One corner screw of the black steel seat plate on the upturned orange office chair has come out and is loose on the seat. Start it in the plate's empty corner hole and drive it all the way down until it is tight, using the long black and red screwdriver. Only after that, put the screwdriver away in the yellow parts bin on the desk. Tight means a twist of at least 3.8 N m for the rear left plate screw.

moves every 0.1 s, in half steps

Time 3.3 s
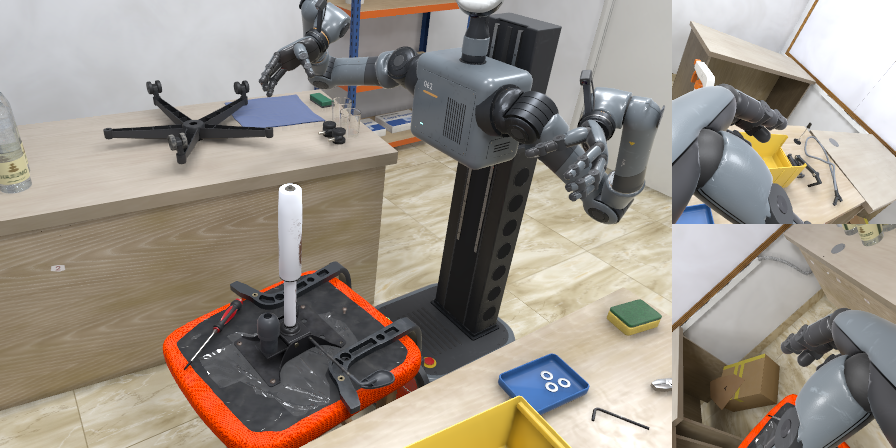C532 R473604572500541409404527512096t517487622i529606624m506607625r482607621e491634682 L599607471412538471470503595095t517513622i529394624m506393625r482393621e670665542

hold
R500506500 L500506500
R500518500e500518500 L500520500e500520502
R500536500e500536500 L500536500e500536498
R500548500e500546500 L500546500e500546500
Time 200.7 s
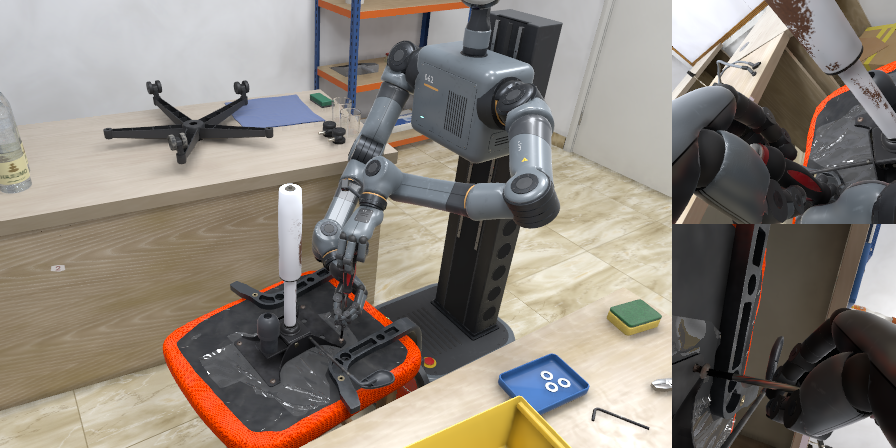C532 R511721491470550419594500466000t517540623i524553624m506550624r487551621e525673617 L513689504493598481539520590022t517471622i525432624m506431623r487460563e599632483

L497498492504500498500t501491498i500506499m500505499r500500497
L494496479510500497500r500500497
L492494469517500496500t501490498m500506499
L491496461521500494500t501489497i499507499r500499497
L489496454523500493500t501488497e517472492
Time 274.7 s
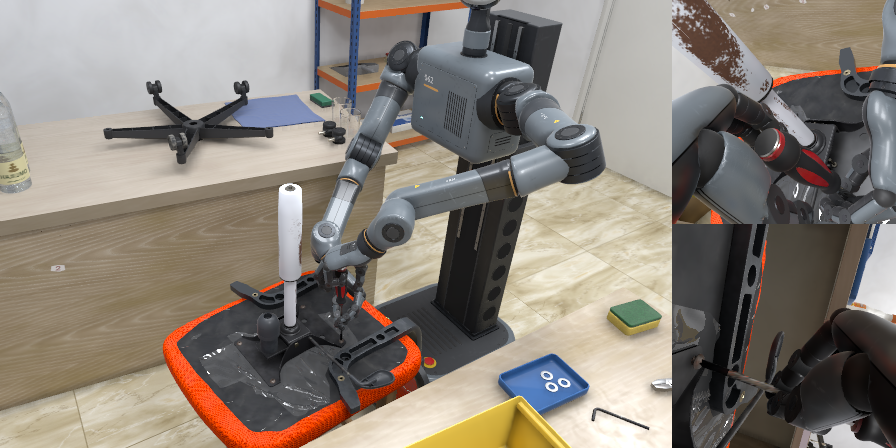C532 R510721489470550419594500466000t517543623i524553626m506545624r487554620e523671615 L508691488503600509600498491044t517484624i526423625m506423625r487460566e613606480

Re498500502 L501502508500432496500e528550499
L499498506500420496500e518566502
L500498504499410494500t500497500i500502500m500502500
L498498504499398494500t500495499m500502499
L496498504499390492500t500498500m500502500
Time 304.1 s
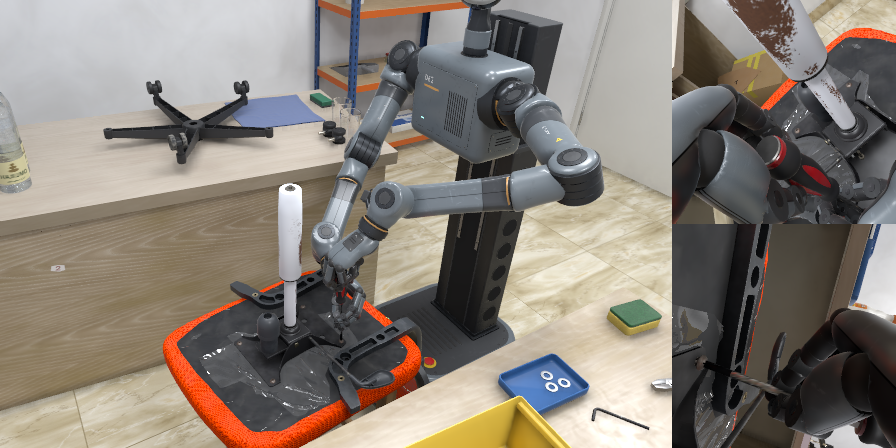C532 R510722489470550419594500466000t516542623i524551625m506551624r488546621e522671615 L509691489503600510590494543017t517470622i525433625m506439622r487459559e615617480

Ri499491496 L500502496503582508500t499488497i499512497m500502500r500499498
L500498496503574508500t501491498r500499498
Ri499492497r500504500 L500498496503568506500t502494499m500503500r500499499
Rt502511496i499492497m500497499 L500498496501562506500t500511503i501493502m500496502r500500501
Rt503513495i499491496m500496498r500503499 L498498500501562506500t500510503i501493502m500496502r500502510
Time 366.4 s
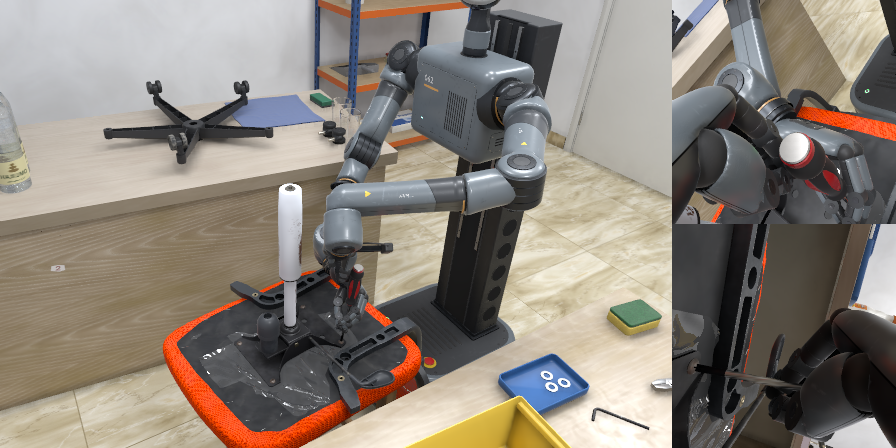C532 R511722488470550419594500466000t516542622i524554626m506550625r487549621e522671614 L510691493501600502507502400000t513453620i524450623m506446624r486457556e590623483

Ri499492497
Lm500516492
hold
L500490500t507484492i499509496m500512494r500499498
L498468500t506491496i500505498m500508496e504480496
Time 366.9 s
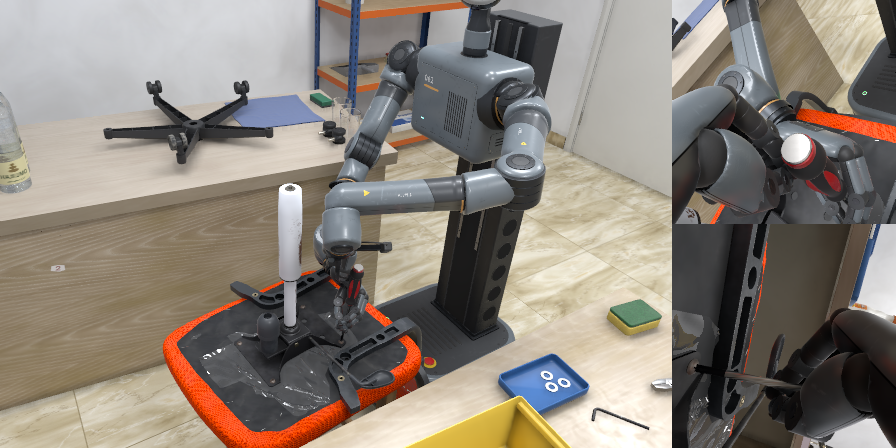C532 R511722487470550419594500466000t516542622i524553626m506550625r487549621e522671614 L510690493502600502507502400000t514453620i524450623m506446624r486456555e590622483

L496450500t505499499i500501500m500504498r500499498e509470495
L498444502t504506501i500497501m500501500
L498460502m500500501r500501502
Lm500501500r500501504
Lt501495498i500505498m500503498r500502505
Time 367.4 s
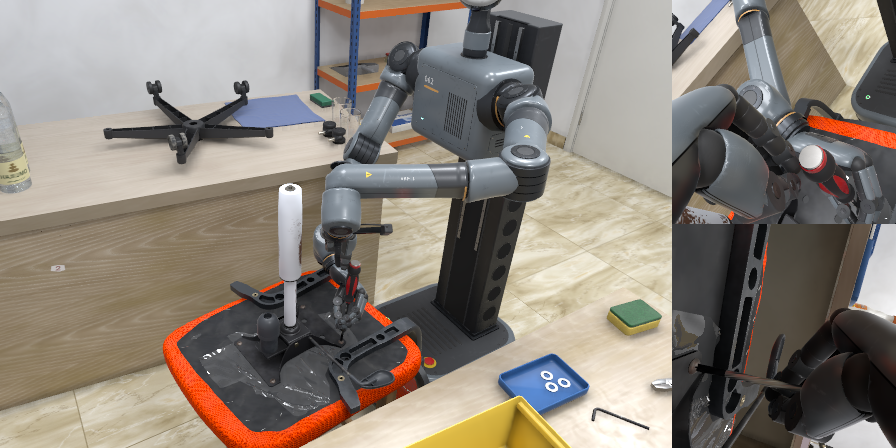C532 R511722488470550419594500466000t516541622i524552625m506550625r487549621e521671615 L509681493502600502507502400000t517459621i524445625m506447625r486457557e591617482

R500500500 L500500500500500500500t502482493i499512496m500509495
Lt504472487i499517493m500513492r500500501
Lt504475487r500499499
Lt504478488r500499498
Li499515493
Rt500503499 Lt503481488i499514493m500509495r500500498
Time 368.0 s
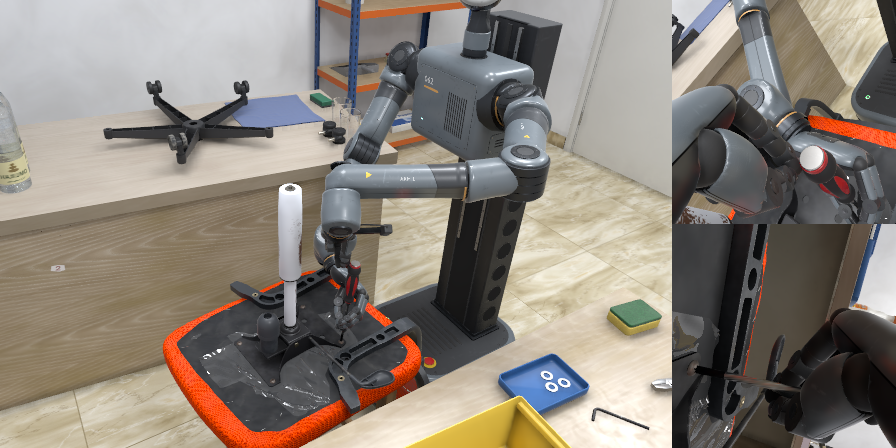C532 R512722488470550419594500466000t516540623i524550625m506550625r487549621e521671615 L509681493502600502507502400000t517453619i524446625m506451622r486457557e591617482

Rm500499499 Lt502488492i499510495m500505497r500499498
Lt501496497i499506498m500502500r500499498
Rt500503499 Lt500503500i500502500m500498501r500499498
L500488500t499508502i500499501m500495503
Rt500502499i500497499 L504462498496504500500m500496502r500501501
L506438499492508501500t499506501i500499500m500496501r500501503
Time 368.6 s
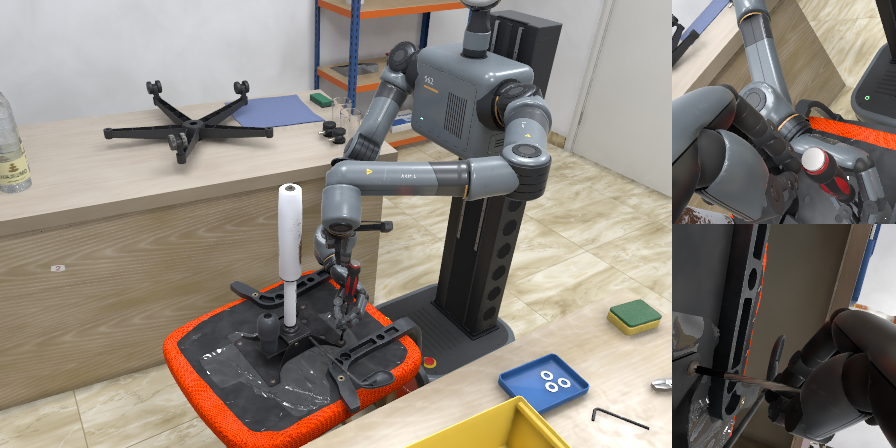C532 R511722488470550419594500466000t515540623i524549625m506550624r487549621e521671615 L509677493502600501506501400000t516460620i524445625m506447625r486457555e591616482

L508428501488512501500t500508502i501494501m500493501r500501505
Ri500501500m500501500r500502500 L506428501482518500500t500514502i501486501m500486501r500500506
Ri500498499m500499500r500501500 L506430501474526501500t500516502i502483501m500484501r500502508e494460501
Ri500501500m500500499r500501500 L506438501468532500500i501489499m500489499r500502507e496460504
Rr500501500 L506458501466536500500m500495499e491466505
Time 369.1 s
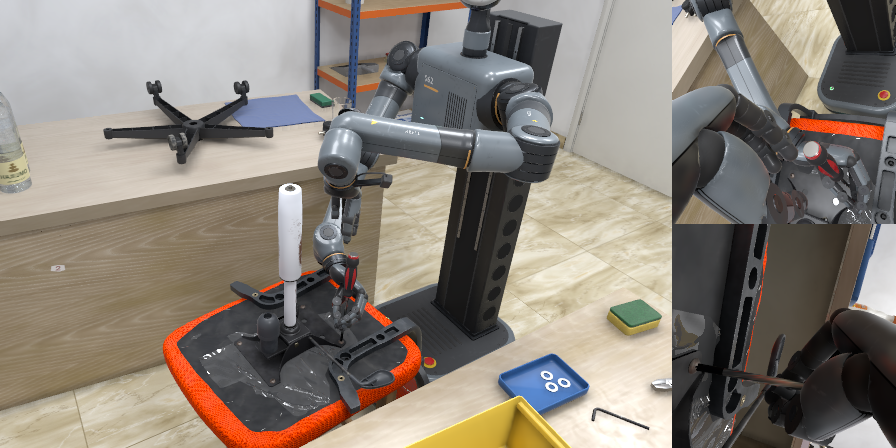C532 R511722488470550419594500466000t515539623i524549624m506550624r487550621e521671614 L511659492499598480486480403030t516477623i526429626m506430625r487459565e592606482

Ri500502500 L508476503464538500500t500502501e496480504
Ri500502500 L508486503462538502500e500486502
Rt500502499i500502500 L506492501462538502500t501499500e500486502
Ri500502500 L506494501462540502500i500501500
Ri500502500 L506494503462538502500t501499500
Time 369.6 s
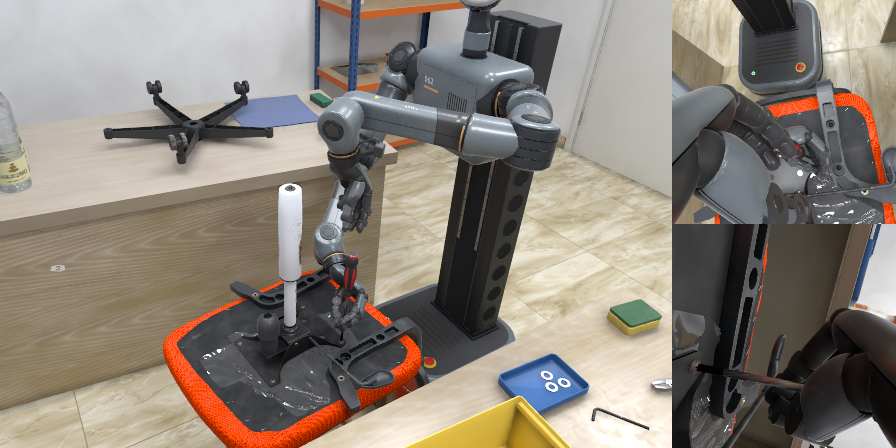C532 R511722488470550419594500466000t515539622i524549624m506550624r487551621e521672615 L512654491484585450455449427032t517478623i526428625m506429625r487460567e591602483

Ri500502500 L506496501462538502500
Ri500502500 L506498501462538502500
Ri500502500 L506500501462538502500
Rt500502499i500502500 L506500501462538502500
Ri500502500 L506502499462538500500
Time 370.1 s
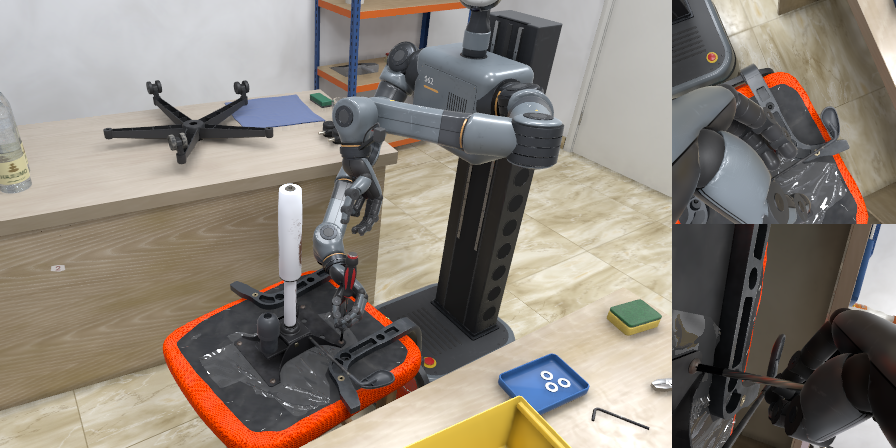C532 R511722488470550419594500466000t515539622i524549624m506550624r487551621e521671615 L513653490461563433437429469031t517478623i526429625m506429625r487460567e593601482

Ri500502500 L506502499462538500500
Ri500502500 L504504498462538502500
Ri500502500 L504506500462538502500
Ri500502500 L502506500464538502500
Ri500502500 L502506498462538502500
